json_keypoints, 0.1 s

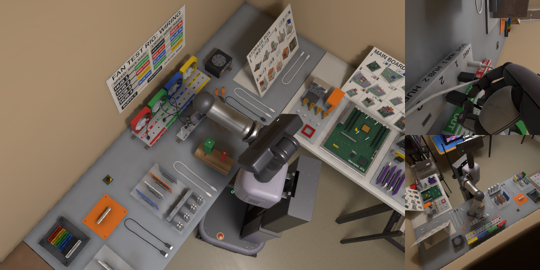R 421 -301 851, 55 -19 -82, 34 94 1, 1, tips 14 29 90, 16 48 91, 6 36 58, -8 34 51. Base. Camera 221 376 2443, 7 -36 -93, -95 -30 5
{"arm": {"points": [355.1, -278.1, 949.0, 417.1, -310.7, 851.0, 424.2, -291.3, 851.1], "thumb": [14.0, 28.8, 89.6], "index": [15.8, 47.8, 91.2], "middle": [5.7, 36.3, 57.6], "ring": [-8.4, 34.0, 51.2]}, "base": [0.0, 0.0, 0.000]}

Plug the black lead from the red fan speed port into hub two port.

{"arm": {"points": [353.7, -279.9, 939.5, 416.2, -310.3, 841.1, 423.0, -291.5, 841.7], "thumb": [15.2, 35.2, 86.8], "index": [16.5, 39.7, 87.0], "middle": [5.7, 36.3, 54.9], "ring": [-8.4, 34.0, 49.9]}, "base": [-0.1, -0.1, 0.000]}
